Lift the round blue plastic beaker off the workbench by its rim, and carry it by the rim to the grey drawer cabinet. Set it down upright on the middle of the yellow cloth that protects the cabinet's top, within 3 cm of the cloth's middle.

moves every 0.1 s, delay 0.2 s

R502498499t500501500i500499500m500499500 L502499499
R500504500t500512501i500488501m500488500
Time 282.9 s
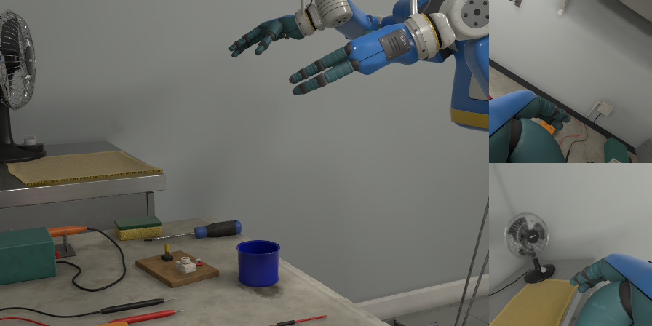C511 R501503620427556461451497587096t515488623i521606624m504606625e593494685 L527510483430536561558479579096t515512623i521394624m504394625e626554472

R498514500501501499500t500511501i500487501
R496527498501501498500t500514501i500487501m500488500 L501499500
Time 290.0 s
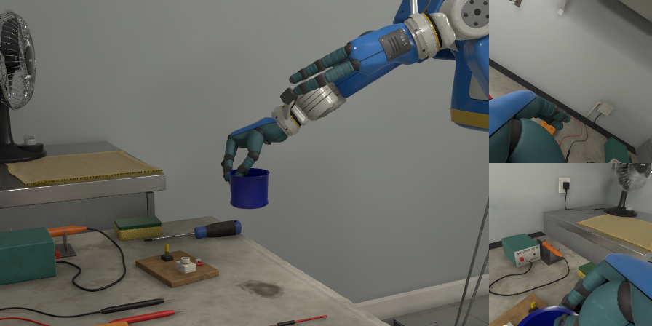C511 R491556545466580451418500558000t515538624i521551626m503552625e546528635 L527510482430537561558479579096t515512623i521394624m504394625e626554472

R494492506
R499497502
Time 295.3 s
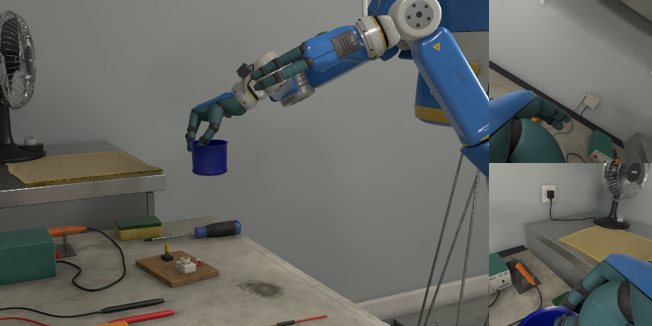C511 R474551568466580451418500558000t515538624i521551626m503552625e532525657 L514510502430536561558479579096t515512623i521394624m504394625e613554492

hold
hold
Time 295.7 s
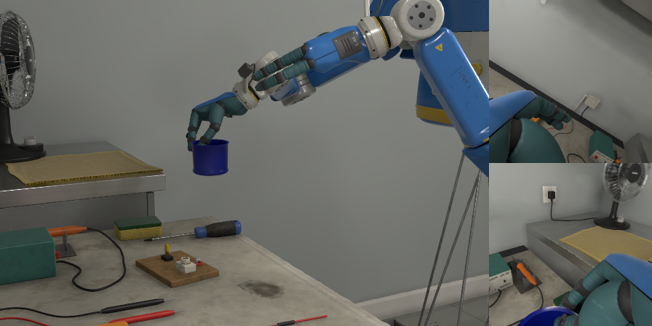C511 R474551568466580451418500558000t515538624i521551626m503552625e532525657 L514510503430537561558479579096t515512623i521394624m504394625e613554492

hold
hold
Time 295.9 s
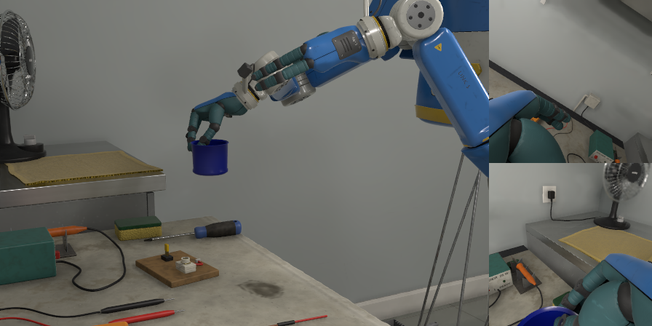C511 R474551568466580451418500558000t515538624i521551626m503552625e532525657 L514510503430537561558479579096t515512623i521394624m504394625e613554493

hold
hold
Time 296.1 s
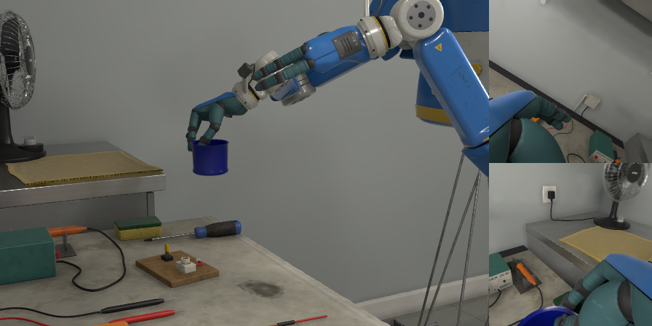C511 R474551568466580451418500558000t515538624i521551626m503552625e532525657 L514510503430537561558479579096t515512623i521394624m504394625e613554492

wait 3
B500502500
B499504500
B499505500
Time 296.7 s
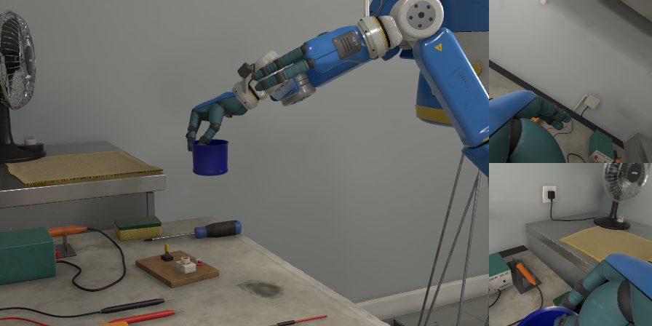C511 R474551568466580451418500558000t515538624i521551626m503552625e532525657 L514510503430537561558479579096t515512623i521394624m504394625e613554492

B500505500
Rt500513495i500491496m501496498 B500499500
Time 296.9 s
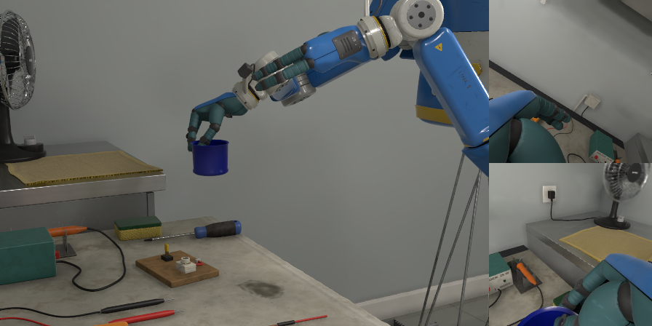C511 R474552567466580451418500558000t515538624i521551626m503552625e533525656 L514510502430537561558479579096t515512623i521394624m504394625e614554491

hold
hold
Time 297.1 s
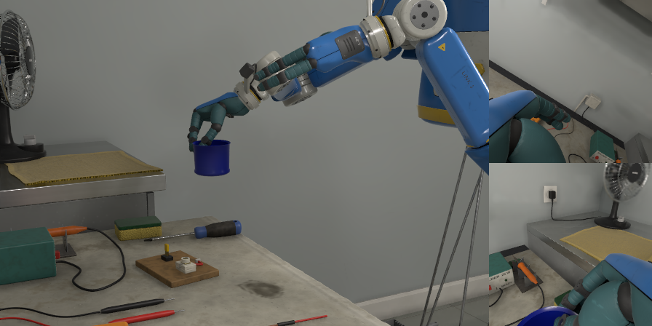C511 R475551566466580451418500558000t515538624i521551626m503552625e533525656 L515510501430537561558479579096t515512623i521394624m504394625e614554491

hold
hold
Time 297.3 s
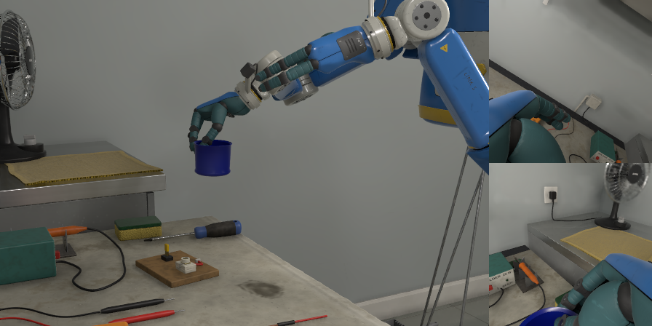C511 R475551567466580451418500558000t514538624i522550625m504552625e533525656 L515510501430536561558479579096t515512623i521394624m504394625e614554492

hold
hold
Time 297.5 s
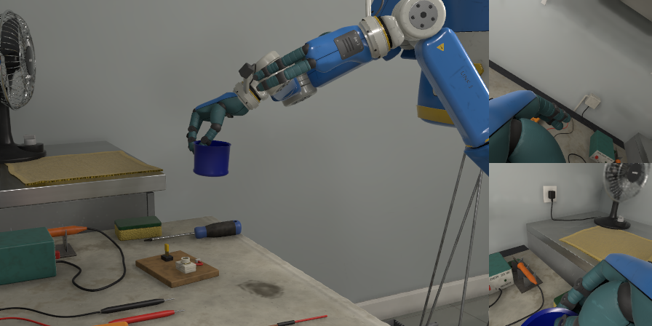C511 R474552568466580451418500558000t514538624i522550625m504552626e533525656 L514510502430537561558479579096t515512623i521394624m504394625e614554492

hold
hold
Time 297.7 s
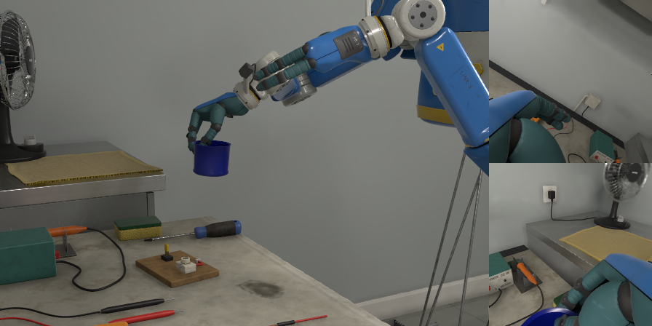C511 R475551567466580451418500558000t514538624i522550625m504552626e533525656 L514510502430537561558479579096t515512623i521394624m504394625e614554492

hold
hold
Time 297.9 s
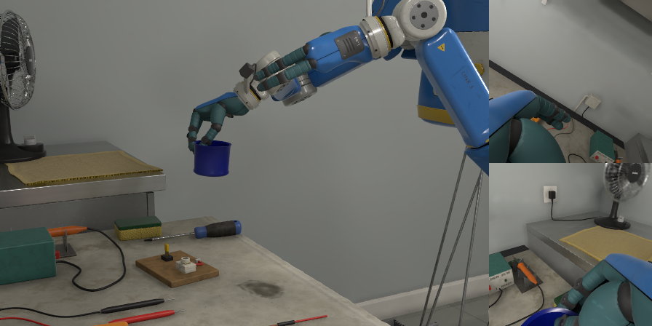C511 R475551567466580451418500558000t514538624i522550625m504552626e533525656 L514510502430537561558479579096t515512623i521394624m504394625e614554492

hold
Rt502513496i498493497
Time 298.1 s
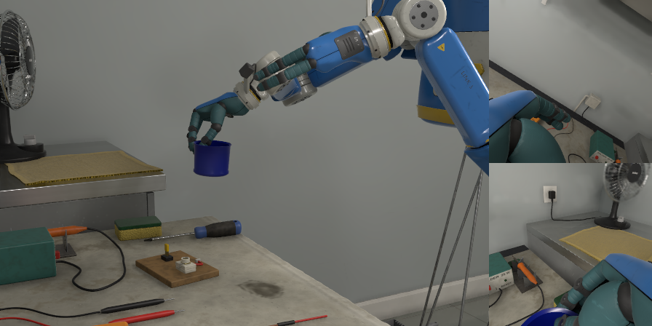C511 R475551567466580451418500558000t514538624i522550625m504552626e533525656 L514510502430537561558479579096t515512623i521394624m504394625e614554492

hold
hold
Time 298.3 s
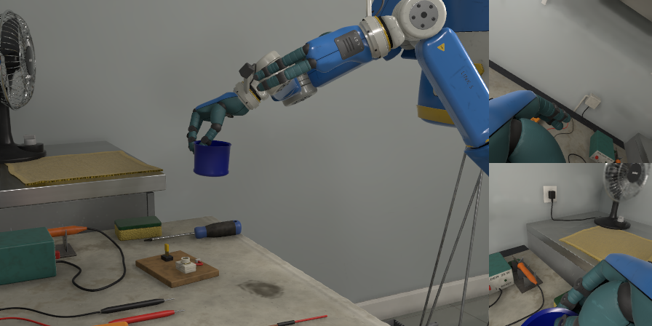C511 R475551567466580451418500558000t514538624i521551625m504552626e533525656 L514510502430537561558479579096t515512623i521394624m504394625e614554492

hold
hold
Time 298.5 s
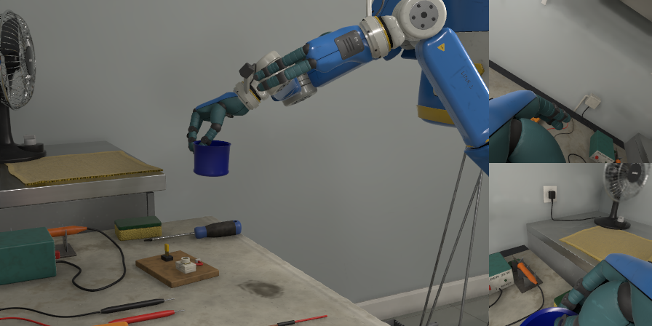C511 R475551567466580451418500558000t515538624i520551625m504552626e533525656 L514510502430537561558479579096t515512623i521394624m504394625e614554492

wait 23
Rt502514495
hold
hold
hold
hold
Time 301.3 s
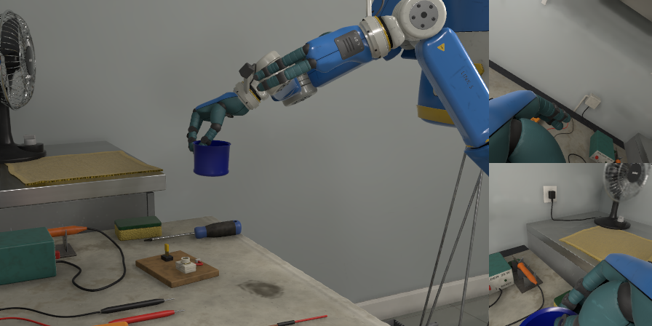C511 R475551567466580451418500558000t515539624i520551625m504552626e533525656 L514510502430537561558479579096t515512623i521394624m504394625e614554492

hold
R501498500 L501500500
Re499502499 L501503500e499504500
Re498505499 L502506500e499508500
Re497507499 L502509500e499511500
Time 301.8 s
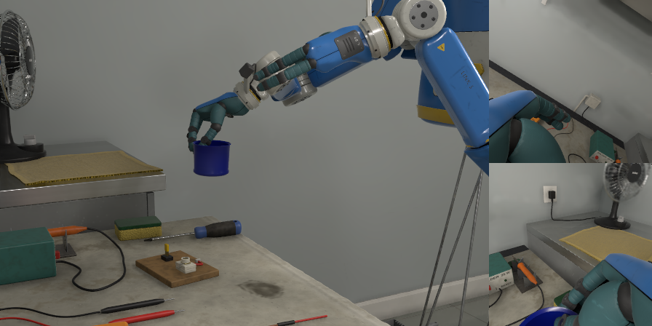C511 R475551567466580451418500558000t515539624i520551625m504552626e533525656 L514510502430537561558479579096t515512623i521394624m504394625e614554492

R501497500e496508498 L501511500e499513500
Re495509498 L501514500e499515499
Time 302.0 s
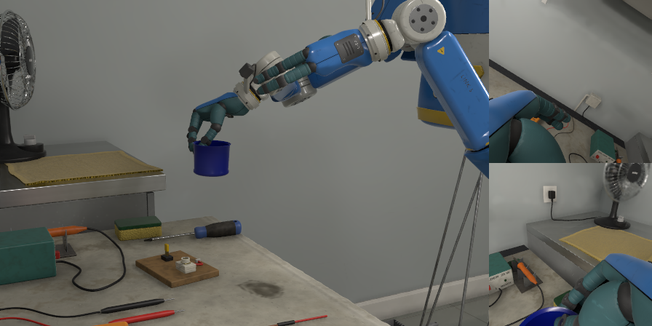C511 R474552567466580451418500558000t515539624i520551625m504552626e532526656 L514512502430537561558479579096t515512623i521394624m504394625e614557492

Re495510498 L501516500e499517499
Re495512497 L501518500e499519500
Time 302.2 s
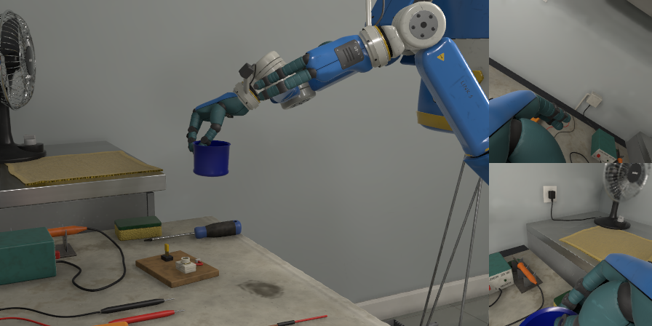C511 R474551567466580451418500558000t515539624i520551625m504552626e531528656 L514515502430537561558479579096t515512623i521394624m504394625e614560492

R501497499e494513497 L501519500e500521500
Re494512497 L502520499e500521500
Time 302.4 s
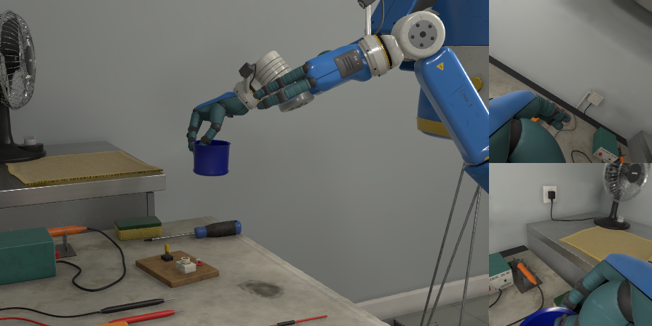C511 R475551567466580451418500558000t515539624i520551625m504552626e530531656 L514519502430537561558479579096t515512623i521394624m504394625e614564492

Re494512497 L502521499e500522500
Re494513497 L502521500e500522500
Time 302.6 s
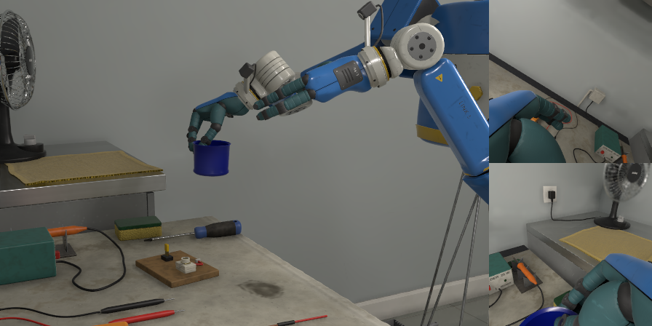C511 R474551567466580451418500558000t515539624i520551625m504552626e529533655 L514523502430537561558479579096t515512623i521394624m504394625e614568492

Re495513497 L501520500e499522500
R501498500e495512496 L501519500e499520500
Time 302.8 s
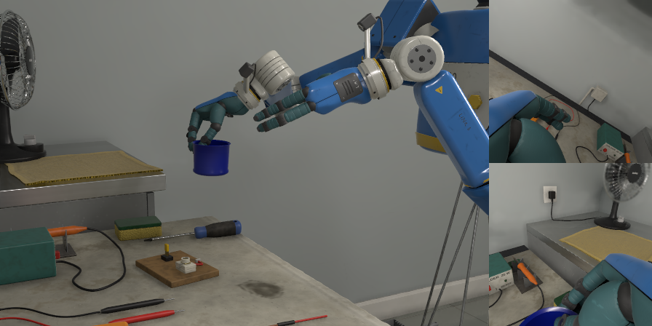C511 R475551567466580451418500558000t515539624i520551625m504552626e528536655 L514528502430537561558479579096t515512623i521394624m504394625e614573492

Re495512496 L501518500e499520499
Re495511496 L501516500e499518499
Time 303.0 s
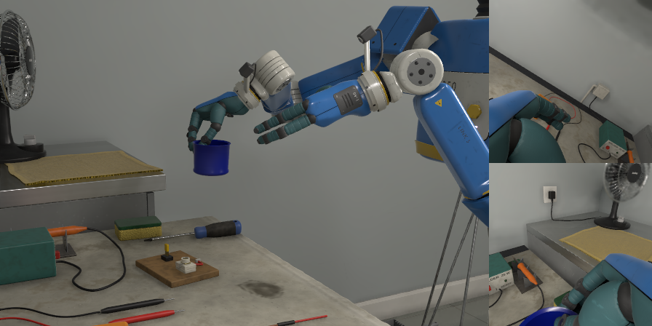C511 R474551567466580451418500558000t515539624i520551625m504552626e527538654 L514533502430537561558479579096t515512623i521394624m504394625e614577492

R502499500e496510497 L502514500e499516500
Re497508497 L502512500e499513500
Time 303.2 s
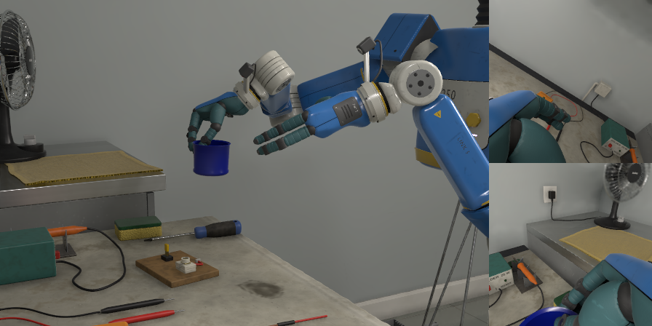C511 R474551567466580451418500558000t515539624i520551625m504552626e526541653 L514537502430537561558479579096t515512623i521394624m504394625e614581492

Re497506498 L501509500e500510500
L501505500e500507500
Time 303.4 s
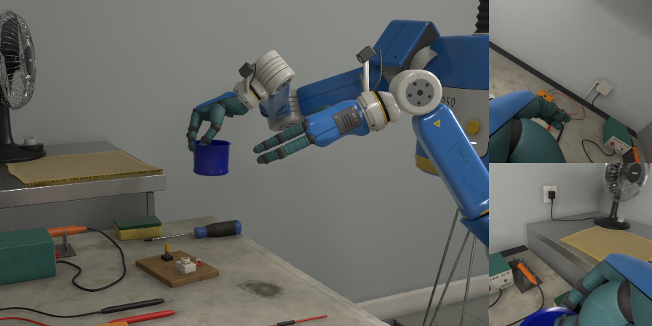C511 R475551567466580451418500558000t515539624i520551625m504552626e525543653 L514540502430537561558479579096t515512623i521394624m504394625e614584492

R501499500 L501503500e500504500
hold
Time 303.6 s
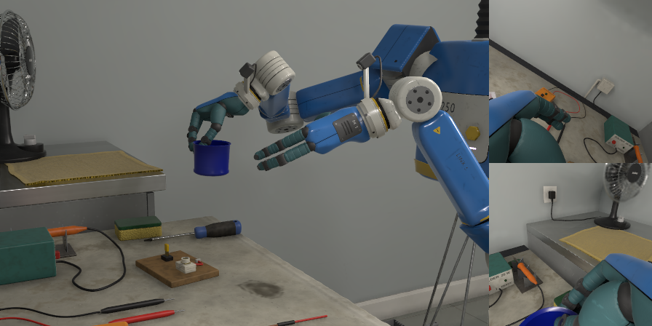C511 R475551567466580451418500558000t515539624i520551625m504552626e525543653 L514541502430537561558479579096t515512623i521394624m504394625e614586492

hold
hold
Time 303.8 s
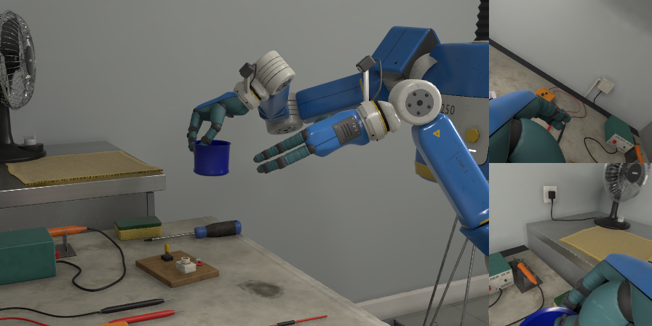C511 R475551567466580451418500558000t515539624i520551625m504552626e525544653 L514542502430537561558479579096t515512623i521394624m504394625e614586492

hold
hold
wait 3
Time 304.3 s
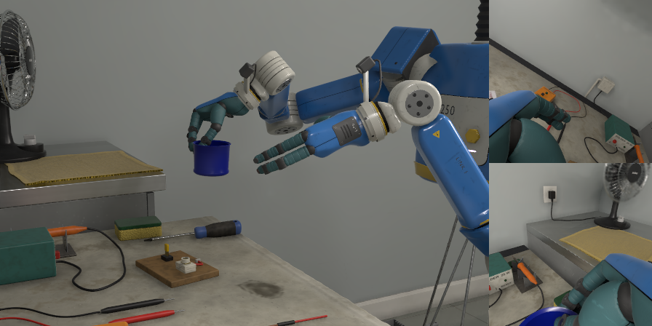C511 R475551567466580451418500558000t515539624i520551625m504552626e525544653 L514542502430537561558479579096t515512623i521394624m504394625e614586492

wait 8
Rt503514495i500493497
hold
hold
hold
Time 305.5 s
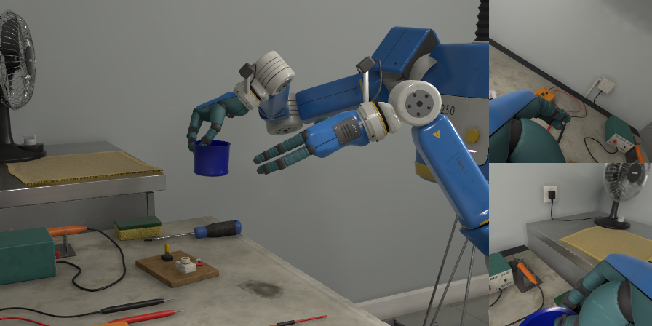C511 R475551567466580451418500558000t515539624i521551625m504552626e525544653 L514542502430537561558479579096t515512623i521394624m504394625e614586492

hold
hold
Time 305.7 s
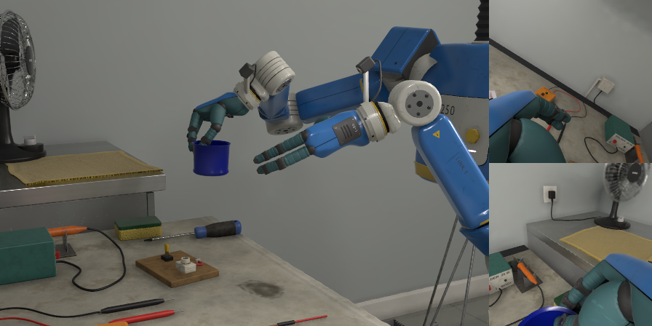C511 R475552567466580451418500558000t515539624i521552625m504552626e525544653 L514542502430537561558479579096t515512623i521394624m504394625e614586492

hold
hold
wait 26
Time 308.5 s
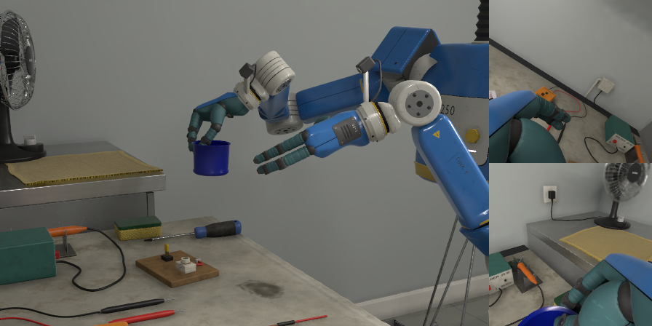C511 R475552567466580451418500558000t515539624i521552625m504552626e525544653 L514542502430537561558479579096t515512623i521394624m504394625e614586492

hold
Rm500494497
